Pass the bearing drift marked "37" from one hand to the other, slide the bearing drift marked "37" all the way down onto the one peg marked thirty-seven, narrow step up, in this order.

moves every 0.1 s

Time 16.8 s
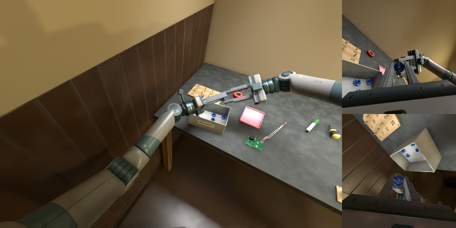C547 R566628397412546513510545411036e640564310 L566625398592497539515411457036e458629299

R499499499500500500490
R499499498500500500490
R499499498500500500490
hold
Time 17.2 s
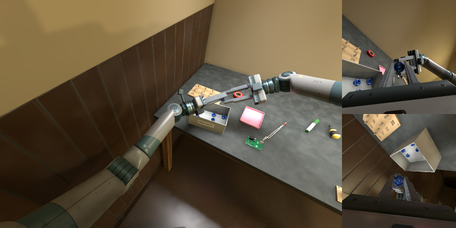C547 R566628397412546513510545411036e640564310 L566625398592497539515411457036e458629299

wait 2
L499498499500500499500
hold
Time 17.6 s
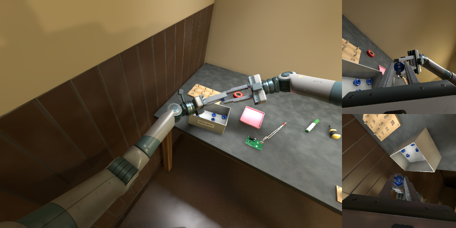C547 R566628397412546513510545411036e640564310 L566626398592496539515411457036e458629299

hold
hold
L499498498500500500519
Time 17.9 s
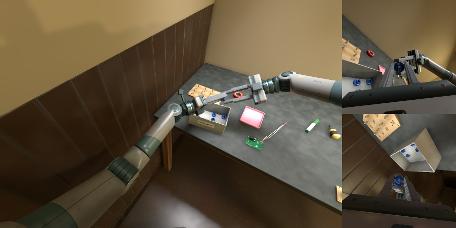C547 R566628397412546513510545411036e640564310 L566626398592496539515411457036e458629299

hold
hold
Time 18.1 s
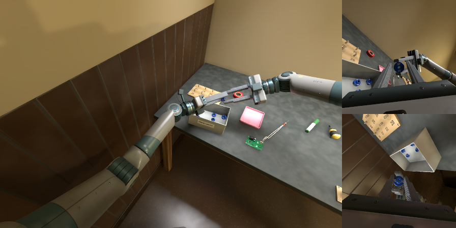C547 R566628396412546513511545411036e640564310 L566625398592496539515411457055e458629299

R499498499
R501497499 L497498498
R509493498501500499500 L491499495
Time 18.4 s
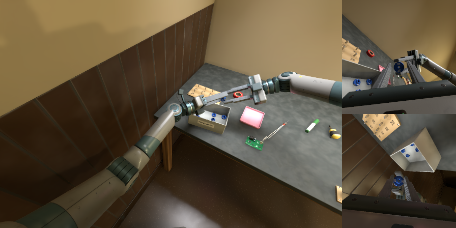C547 R566628396412546513511545411036e640564310 L566625397592496539515411457055e458629299

R517489499502499498500 L482499492
R515491505505497493500 L471500487e473511492
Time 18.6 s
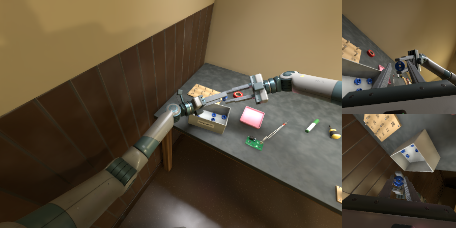C547 R568627396412546513511545412036e640564309 L564626397592497539515411457055e455630298

R508496513509494488500 L463499483e464514489
R499503521512492483500 L457500482e460515487
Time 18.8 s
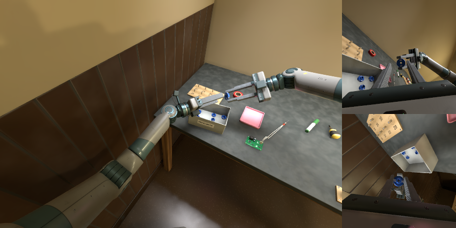C547 R570626398414550513515548414036e640562310 L559626395592497539515411457055e449633297

R493507525513491481500e475486528 L457501482e462514485
R490509527513491480500 L464500484e469510487
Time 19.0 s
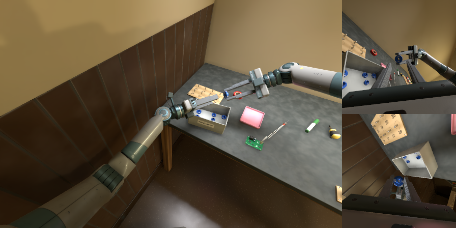C547 R569627402419557512525552418036e637560314 L552626392592497539515411457055e443635294

R490509527514491480500 L473499487e478507490
R490509527514491480500 L484499491e488504494
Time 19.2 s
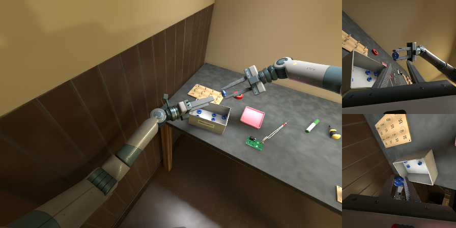C547 R568629406425565512534554423036e633558318 L548626390592497539515411457055e439637292

R491509528514491480500 Le495502498
R490509528514491480500
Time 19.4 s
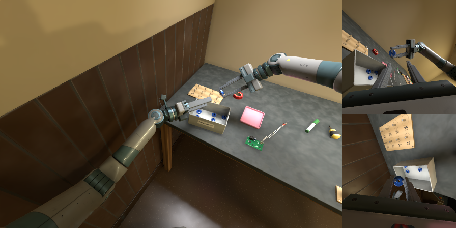C547 R567630411431571514544556430036e629555321 L546626389592497539515411457055e437637292

R490509529514491480500
R489508529514490480500 L499498498
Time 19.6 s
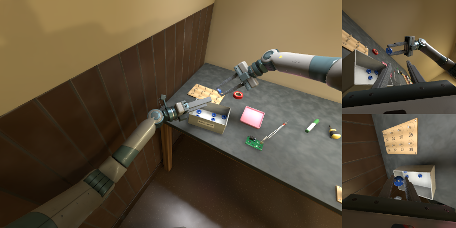C547 R565632416439577516553556436036e625554325 L546626389592497539515411457055e437637291

R489507529514490480500
R490507528514491479500
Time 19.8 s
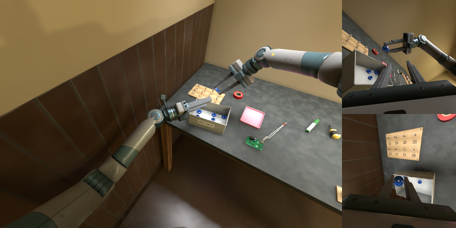C547 R564634420446582519563554444036e620552328 L546626389592496539515411457055e437637291

R490507529515491480500
R490507529514491480500
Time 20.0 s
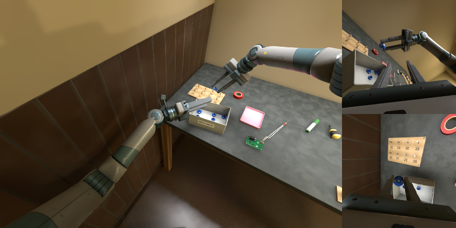C547 R562635425454586523571551451036e616550331 L546626389592496539515411457055e437637291

R490507529514490480500
R490506530514490480500
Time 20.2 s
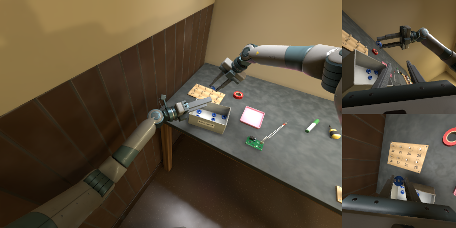C547 R561637430462589527579546459036e611549334 L546626389592496539515411457055e437637291

R490505530515491480500e462492518
R490505530515491480500
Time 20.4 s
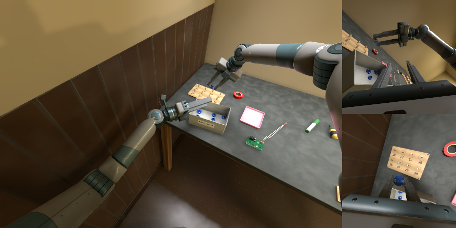C547 R559638435470590532585540467036e605548336 L546626389592496539515411457055e437637291

R490505529514491480500
R490504529514490480500e463507515
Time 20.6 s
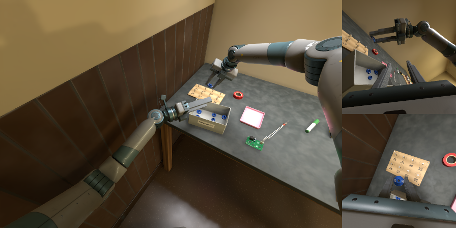C547 R558639440478590538591533474036e600547339 L546626389592496539515411457055e437637291

R489504530514490480500e464513513
R489505530514490480500e465517512
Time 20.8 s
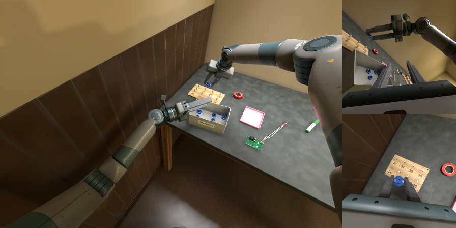C547 R557640445485589543595524482036e595548341 L546626389592496539515411457055e437637291

R489505530515491480500e465521510 Le501500502
R489513527514492481500e465528509
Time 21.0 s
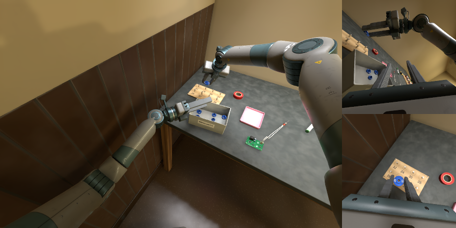C547 R555641450492587549598515489036e589550342 L546626388592496539515411457055e437637291

R490521524512493484500e463532508
R493531517509494488500
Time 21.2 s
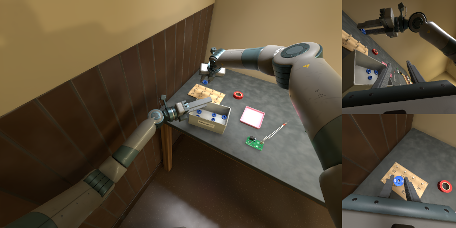C547 R553644454498584555600506494036e584554343 L546626388592496539515411457055e437637291

R496537510
R498537503503498496500
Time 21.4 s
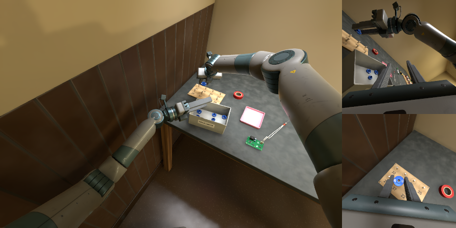C547 R553649457501581558600501497036e580559344 L546626388592496539515411457055e437637291

R499531499
R500520498
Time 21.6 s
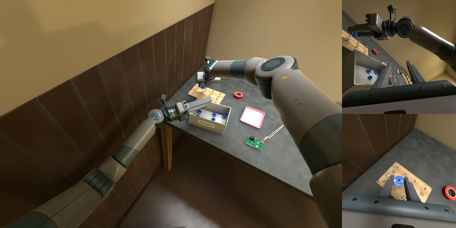C547 R553655457502581559600500497036e578564344 L546626388592496539515411457055e437637291

hold
hold
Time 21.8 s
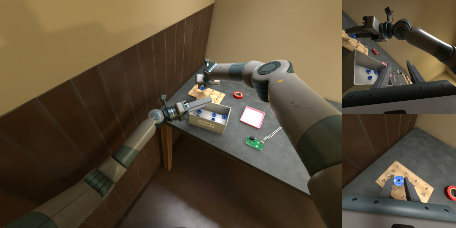C547 R553658457502581559600500497036e576566344 L546626388592496539515411457055e437637291

hold
hold
hold
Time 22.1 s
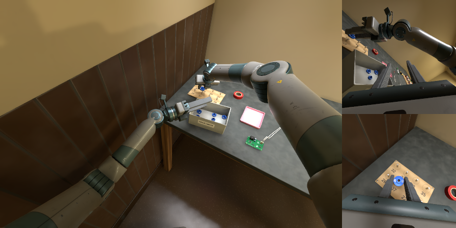C547 R553658457502581559600500497036e576566344 L546626388592496539515411457055e437637291

R499498497
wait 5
R500504497
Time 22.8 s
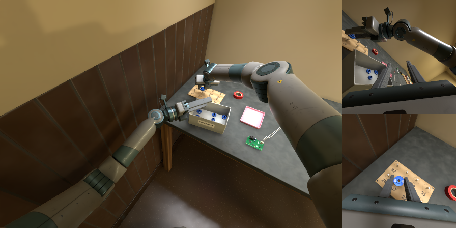C547 R553658457502581559600500497036e576566344 L546626388592496539515411457055e437637291

R500510497
R500513496
